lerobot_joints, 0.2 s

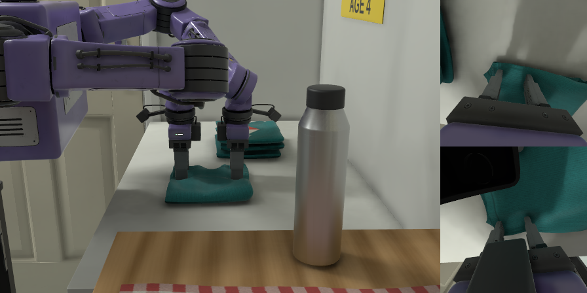R joints 87 -7 76 91 -70 -86 130, 335 157 24, 1 8 -100, -10 -99 -8, 46. L joints 104 35 58 106 -65 -81 -95, 463 144 24, 0 9 -100, -11 -99 -8, 47. Torso joints 717. Base. Camera 299 -948 425, 11 95 -30, 99 -12 0
{"right_j1.pos": 86.8, "right_j2.pos": -6.5, "right_j3.pos": 76.3, "right_j4.pos": 91.4, "right_j5.pos": -69.7, "right_j6.pos": -86.2, "right_j7.pos": 130.2, "right_grip.pos": 49, "left_j1.pos": 103.7, "left_j2.pos": 35.1, "left_j3.pos": 57.8, "left_j4.pos": 106.4, "left_j5.pos": -64.5, "left_j6.pos": -80.8, "left_j7.pos": -95.3, "left_grip.pos": 50, "t1.pos": 717.3, "forward.pos": 0.0, "left.pos": 0.0, "turn_left.pos": 0.0}

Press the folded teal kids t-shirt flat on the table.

{"right_j1.pos": 86.5, "right_j2.pos": -7.3, "right_j3.pos": 76.2, "right_j4.pos": 90.5, "right_j5.pos": -70.3, "right_j6.pos": -85.7, "right_j7.pos": 129.9, "right_grip.pos": 56, "left_j1.pos": 103.9, "left_j2.pos": 35.6, "left_j3.pos": 57.3, "left_j4.pos": 106.5, "left_j5.pos": -64.9, "left_j6.pos": -81.0, "left_j7.pos": -95.5, "left_grip.pos": 57, "t1.pos": 717.0, "forward.pos": 0.0, "left.pos": 0.0, "turn_left.pos": 0.0}
